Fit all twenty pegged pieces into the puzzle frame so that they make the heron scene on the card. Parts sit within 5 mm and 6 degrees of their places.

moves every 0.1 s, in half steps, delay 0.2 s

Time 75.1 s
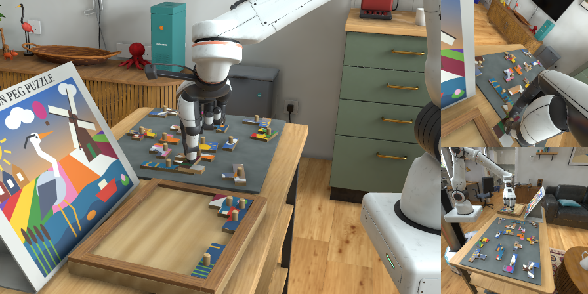C521 R489611522499600502481498598000t521552677i523581679m509563596r486558585l470558577e594501499

R522512431
R515518450497502497500
R508522475
R502526492
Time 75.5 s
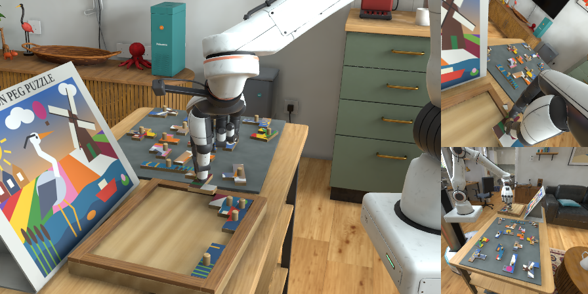C521 R495612502499600502483498599000t521552677i523581679m509563596r486558585l470558577e594501496

R500520500
R502510502t501505498r499501499
hold
R502500500498500500500
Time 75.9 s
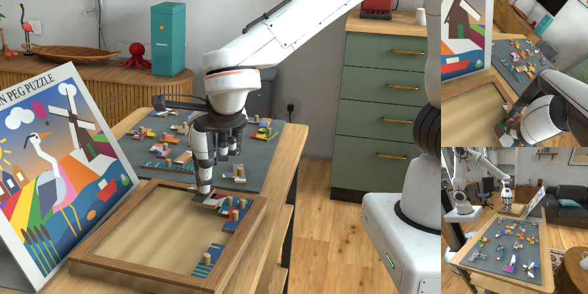C521 R496617499500600501484499599000t521552677i523581679m509563596r486558585l470558577e592502494

hold
hold
hold
hold
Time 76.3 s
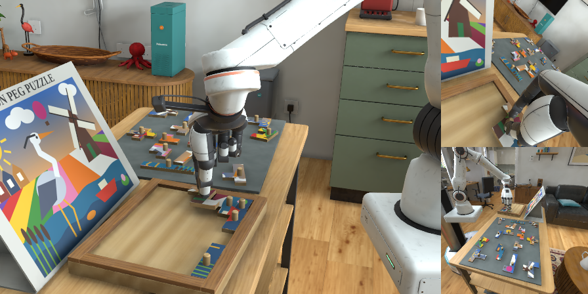C521 R496618499501600500484500599000t522552676i523581679m509563596r486559585l470558577e592502494

R502500502
R501500504
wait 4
R499500504500498500500
R499504504
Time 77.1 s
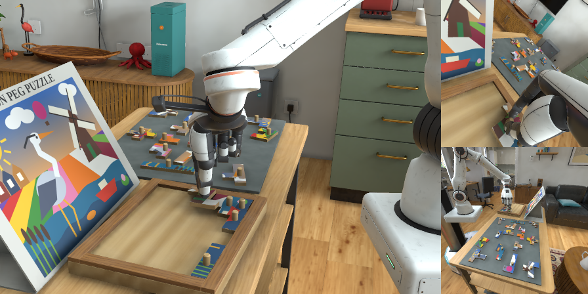C521 R496618499501600500484500599000t522552676i523581679m509563596r486559585l470558577e592502495

R502506502
R502508500
R502508500
R503506503
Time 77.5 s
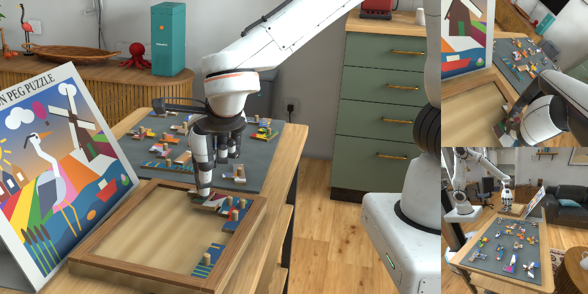C521 R496619500501600500483500599000t522552676i523581679m509563596r486559585l470558577e591502495

R505504503
R505502503
R506504501
hold
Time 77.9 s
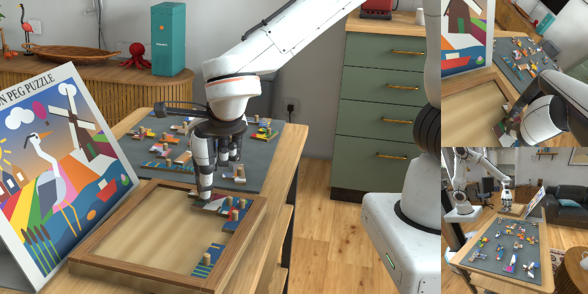C521 R497621500501600500483500599000t522552676i523581679m509563596r486559585l470558577e591502494

R502502502
hold
R502498500
R502498500
hold
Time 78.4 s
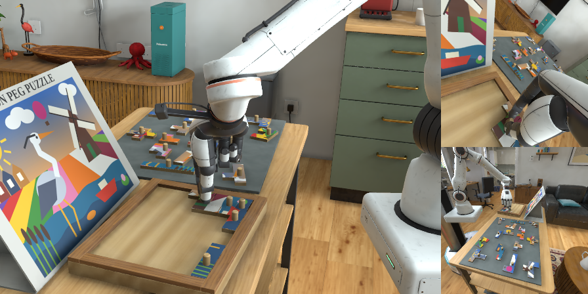C521 R497621500501600500483500599000t522551677i523580678m509563596r486559585l470558577e591502494

hold
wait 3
R502498502500500502500
hold
hold
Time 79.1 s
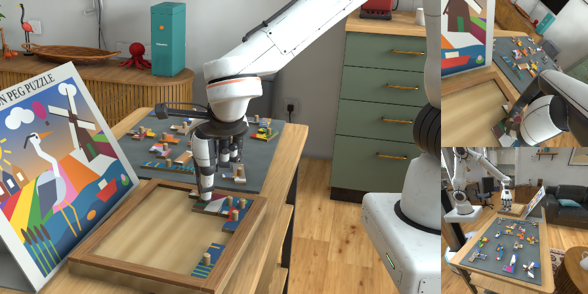C521 R497621500501600500483500599000t522551677i523580679m509563596r486559585l470558577e591502494

R502498500500502500500
R502500500
R502502500
hold
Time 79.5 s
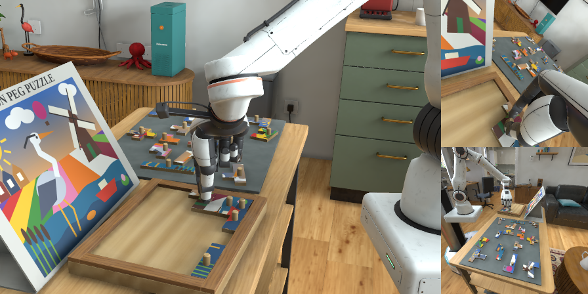C521 R497621500500600500484500599000t522551677i523580679m509563596r486559585l470558577e591502494

hold
Rt501503499i500497499
R502500502t500501500i500499500
Rt500499500i500501500
Rt500499500i500502500
Rt500498500i500503500
Rt500498500
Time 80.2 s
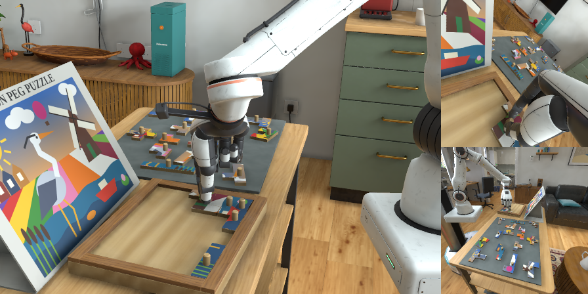C521 R497621500500600500484500599001t522550677i523581679m509563596r486559585l470558577e591502494

hold
Ri499502500m500500503r500499503l500499502
Rt500501500m500498505
Rt500501500m500498505l500499502
Rm500499505r500500503l500500502
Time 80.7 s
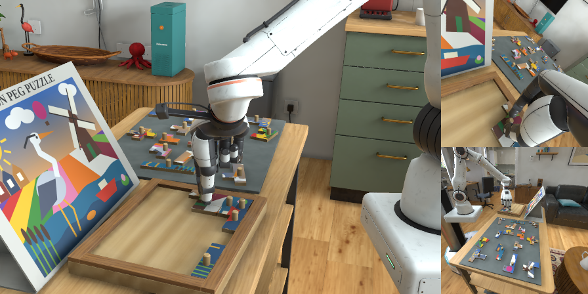C521 R497621500500600500484500599004t521548677i523584679m509563597r486558585l469558578e591502494

Rl501500502
R502496500m500501503r500500503l501500502
R502488500m500501502r500500503l501500502
R501478504500498500500r500500503l500500502
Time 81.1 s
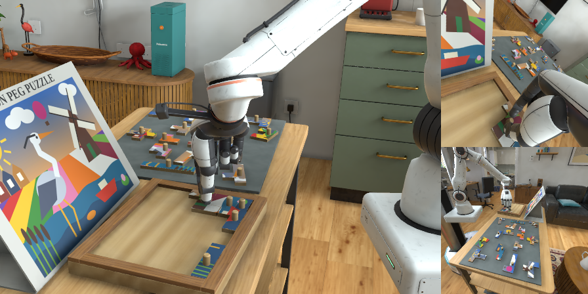C521 R497621500500600500484500599003t522549677i522585679m509561603r486558589l469557581e591502494

R499468514500494500500r500500503
R496466534500488500500l500499501
R491478566500474500500l501499501
R489492594500462502500l501499501
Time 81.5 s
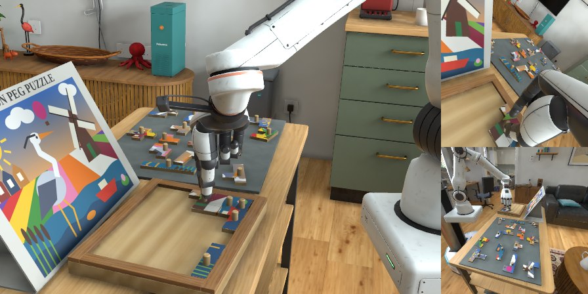C521 R497617501500600500482500598004t522549677i522585679m509562605r486557593l469557583e594501495

R489498612500454502500
R489500623500450502500
R490506627502448502500
R494510616503452503500
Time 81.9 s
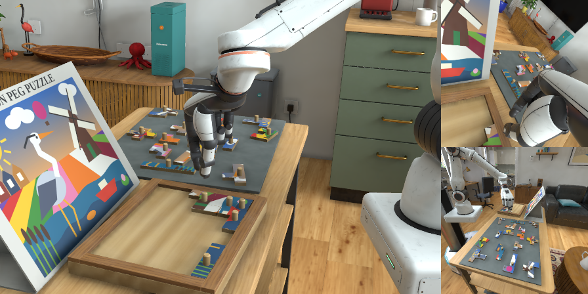C521 R494615519501600499457501590004t522549677i522585679m509562605r486557594l470555584e603499501

R499506596503460505500
R502502582503466505500
R501498570503472503500
R501498560502478502500
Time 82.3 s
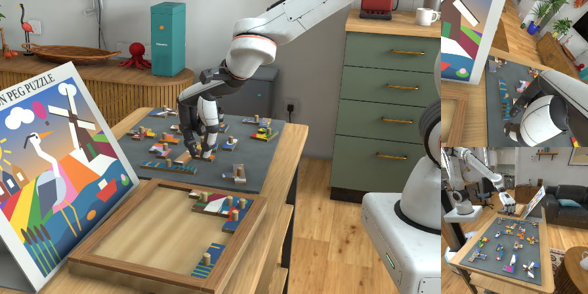C521 R493617543501600499428502569004t521549677i522585679m509562605r486557594l470555584e606499504

R500498553502480502500
R501498549502482502500
R502498546502482502500
R502500544500482502500
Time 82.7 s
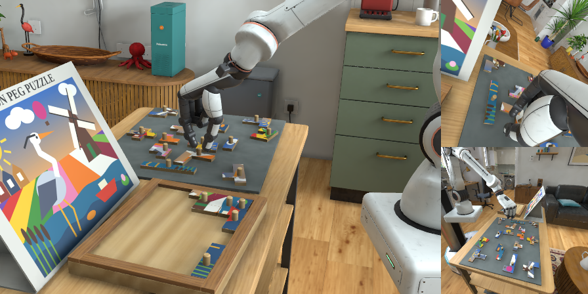C521 R493617556501600499416501554004t521549677i522585679m509562605r486557594l470555584e604499507

R502500546500482500500
R504500546502482500500
R503498550502480502500
R504500554500476502500
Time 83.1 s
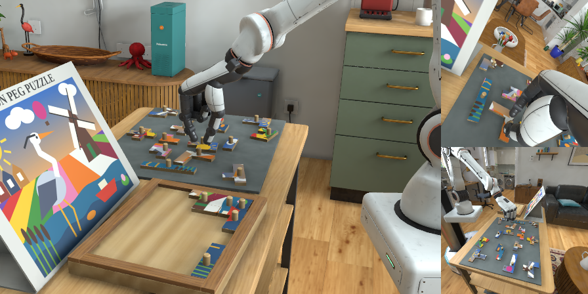C521 R493617565501600499410501544004t521549677i522585679m509562605r486557594l470555584e600500511

R506500565500472500500
R507500577502468500500
R510500590502462502500
R513500604500456502500
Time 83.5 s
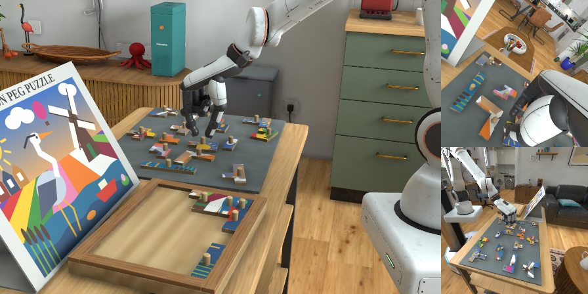C521 R493618578501600499403501526004t521549677i522585679m509562605r486557594l470555584e596502517

R516502619500450500500
R520502621500450500500
R521504614500454500500
R520502601500458500500
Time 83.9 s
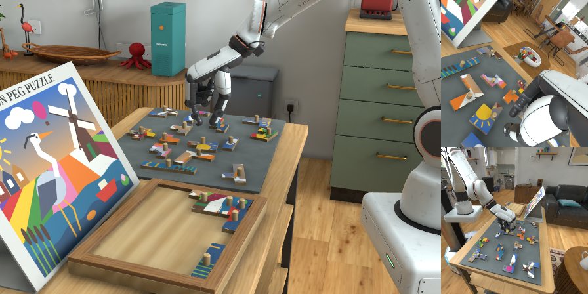C521 R496618600500600500400500493003t521549677i522585679m509562605r486557594l470555584e588510535

R519504580500466500500
R513506550500478498500
R510508529500488498500
R504508511
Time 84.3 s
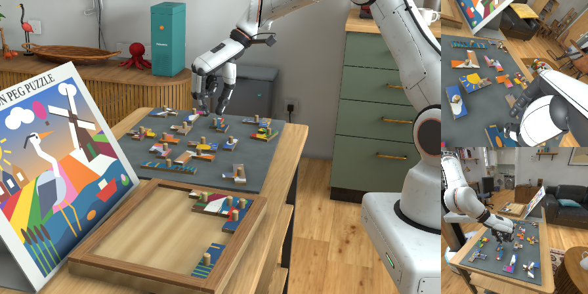C521 R499618620499600500406499465003t521549677i522585679m509562605r486557594l470555584e581525555

R502506502
hold
R500500498
hold
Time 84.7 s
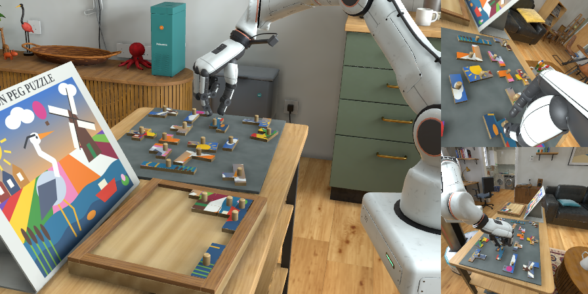C521 R500620626500600499409500458003t521549677i522585679m509562605r486557594l470555584e580529560

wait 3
R501498496
hold
R501496496
hold
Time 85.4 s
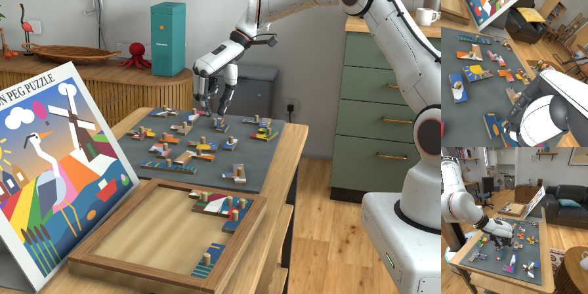C521 R500621626500600499409500458003t521549677i522585679m509562605r486557594l470555584e580529560

hold
R502500498
R502502500500498500500
R502508500
R500516500
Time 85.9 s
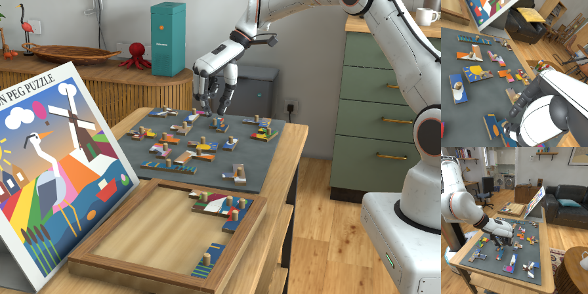C521 R500621626500600499409500458003t521549677i522585679m509562605r486557594l470555584e580529559

R500524498
R500520498
R502510498
R502502498
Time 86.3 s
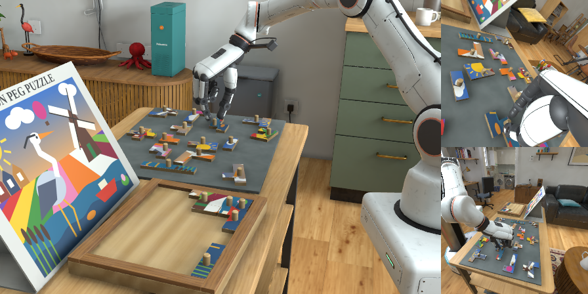C521 R500624626500600499410500457003t521549677i522585679m509562605r486557594l470555584e579531561

hold
R500498498
hold
Rt500503500i501496500
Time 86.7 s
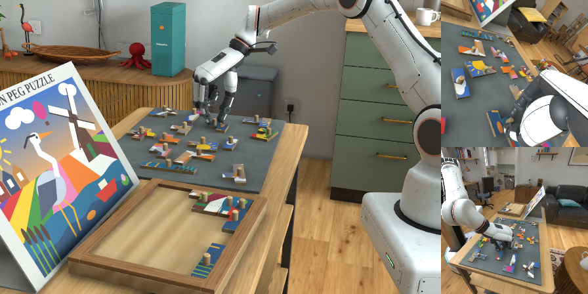C521 R500626626500600499410500457003t521549677i522585679m509562605r486557594l470555584e579531561

Rt500505500i501493500
Rt500505500
Rt500501499i500497499
Rt500505498i500494497m500500498r500500498l500500499
Rm500500495r500500496l501500496
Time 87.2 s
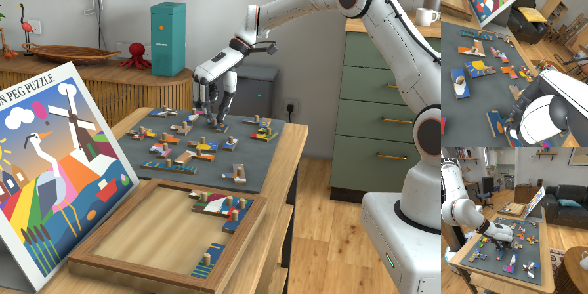C521 R500626626500600499410500457000t522551677i523581679m509562605r486557594l470555584e579531561

Ri501495499r500500496
Rm500500495r500500496l501501496
R500496498m500500496r500500496l500501497
R500490498
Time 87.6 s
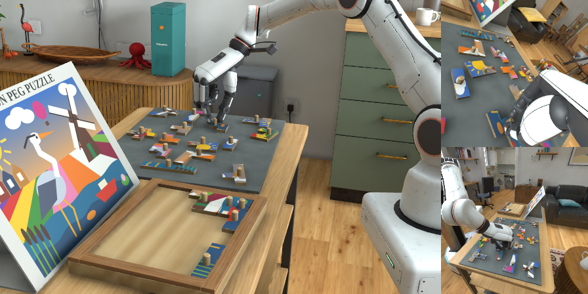C521 R500626626500600499410500457000t521551677i523580679m509562600r486557590l470556581e579531561

R500480498m500500497r500501497l500501498
R502468498
R502462498
R502470498
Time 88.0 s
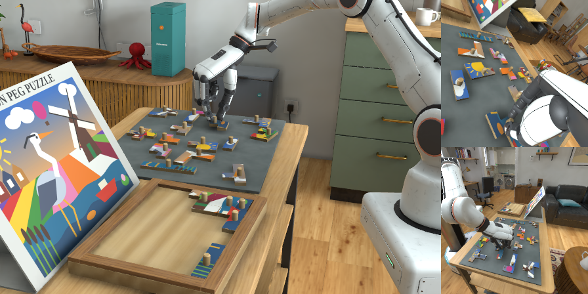C521 R500623626500600499410500457000t521551677i523580679m509562596r486558586l470557578e579530560

R500484498
R500494498
hold
hold
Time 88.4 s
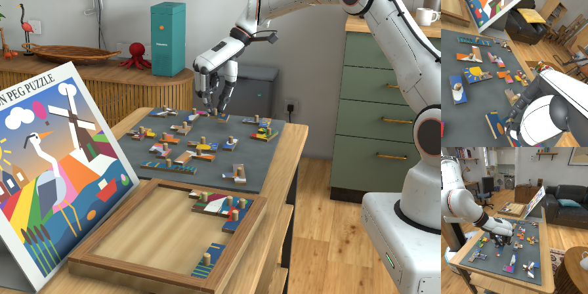C521 R500618626500600500410500457000t521551677i523580679m509562596r486558586l469557577e580529559

R502492482
R502486464
R502486439500502500500
R502490420
R500494400500504500500
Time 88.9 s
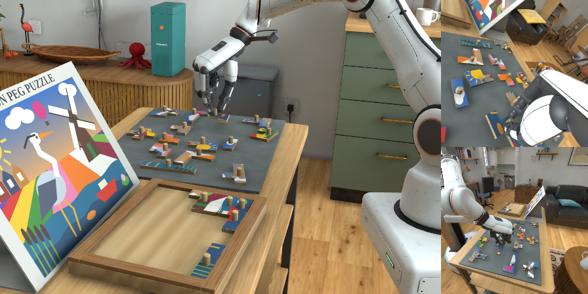C521 R500618624500600499410500457000t521551677i523580679m509562596r486558586l469557577e581526557

R501496387
R501496377500502500500
R501496377500502500500
R503498380498504500500t502505499r499501499
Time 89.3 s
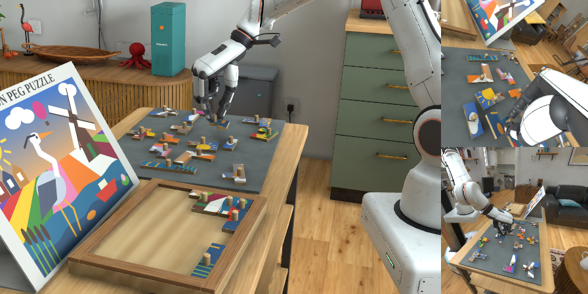C521 R500616602500600500409500459000t521551677i523580679m509562596r486558586l469557577e585514543

R503498380
R501498379498502500500
R500496381498502500500
R502490382498504502500
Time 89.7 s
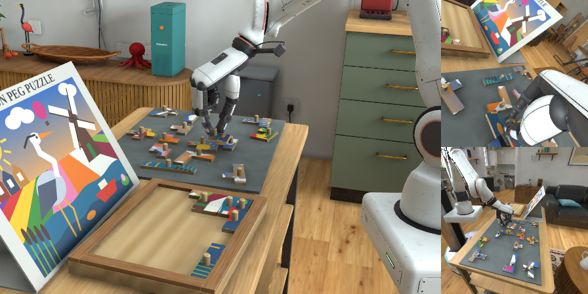C521 R501616579500600500408500461000t521551677i523580679m509562596r486558585l469557577e592505526

R502484382
R500480381498502500500
R500480381498502500500
R502484384498502502500
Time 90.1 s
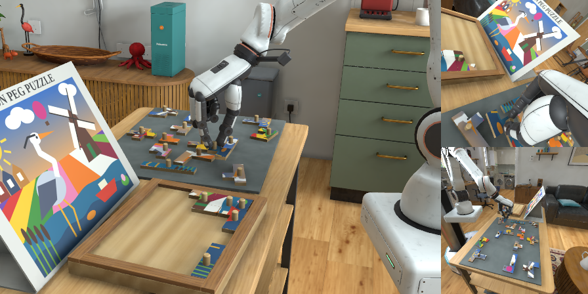C521 R501615550500600500407500464000t522551677i523580679m509562596r486559585l469557577e601500512

R502488382498502502500
R500494381498504500500
R500498383
R500498381498502502500
